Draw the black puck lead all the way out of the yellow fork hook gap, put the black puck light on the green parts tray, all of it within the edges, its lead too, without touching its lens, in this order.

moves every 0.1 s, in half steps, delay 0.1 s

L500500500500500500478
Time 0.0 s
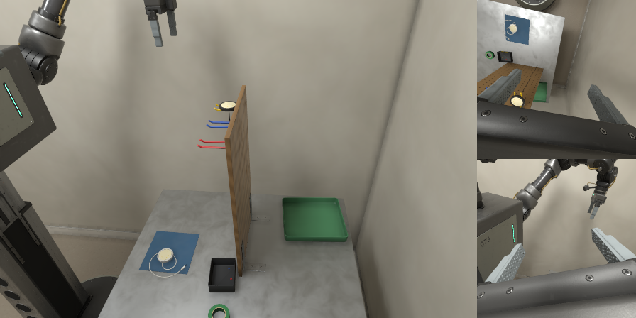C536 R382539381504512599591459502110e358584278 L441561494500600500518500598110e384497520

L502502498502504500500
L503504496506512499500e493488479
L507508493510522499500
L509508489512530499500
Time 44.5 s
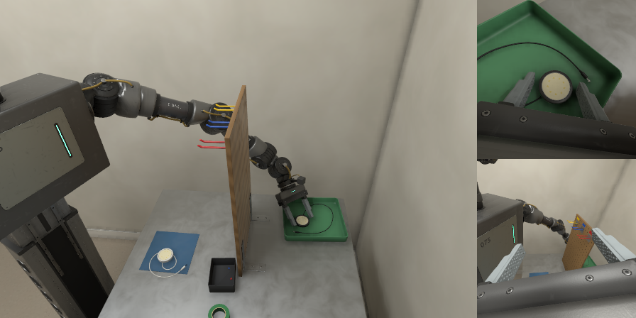C536 R401556343537512592586459470110e344600255 L548719447534568435412500453069e473629491

L496464506
L495446512
L489430519500502500521
L484418526e499416559
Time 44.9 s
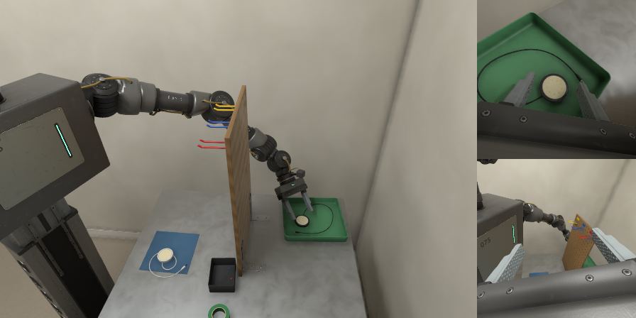C536 R401556343537512592586459470110e344600255 L547709449534568435412500453069e474618499

L482414534500500500540
L479420538500500500535
L479436533
L485452528
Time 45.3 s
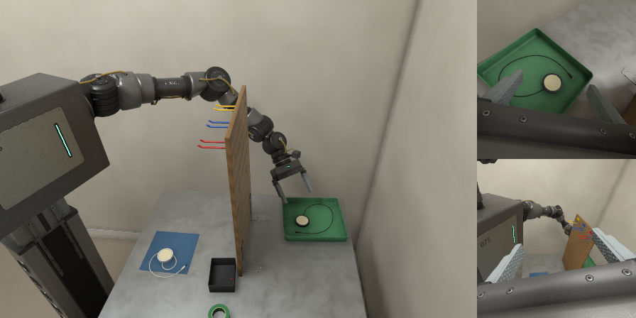C536 R401556343537512592586459470110e344600255 L543693457535568435412501453110e470603512

L491470518e484482526
Le489498514
hold
hold
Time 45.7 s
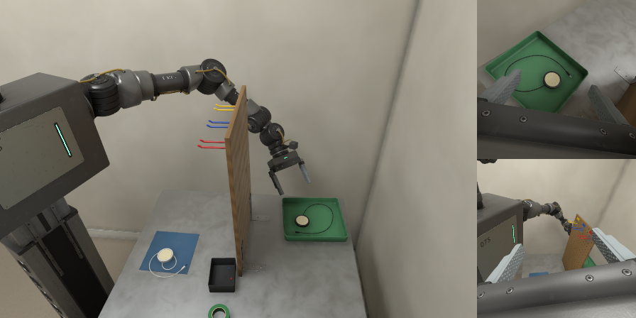C536 R401556343537512592586459470110e344601255 L541689459534568435411500453110e468601516

hold
L500498500
hold
hold
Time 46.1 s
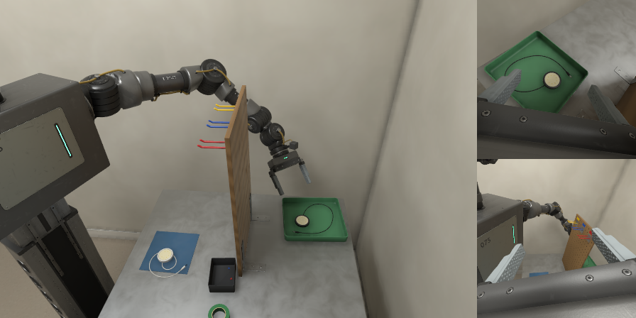C536 R401556343537512592586459470110e344600255 L542689459534568435411500454110e468601516

hold
hold
hold
hold
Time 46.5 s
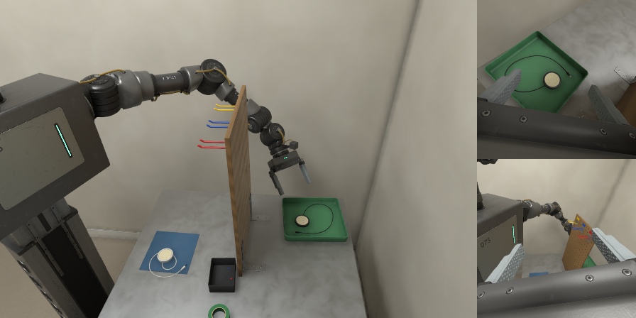C536 R401556343537512592586459470110e344600255 L542689459534568435411500454110e468601516

hold
hold
hold
hold
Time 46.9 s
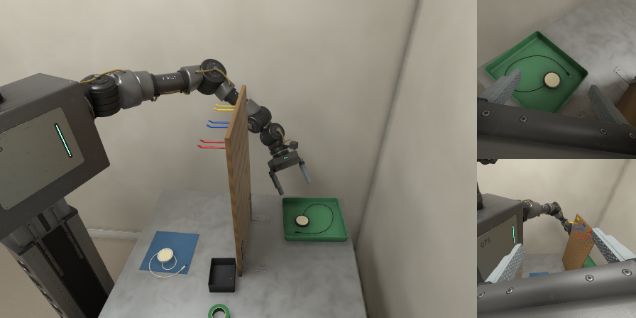C536 R401556343537512592586459470110e344600255 L542689459534568435411500454110e468601516

done
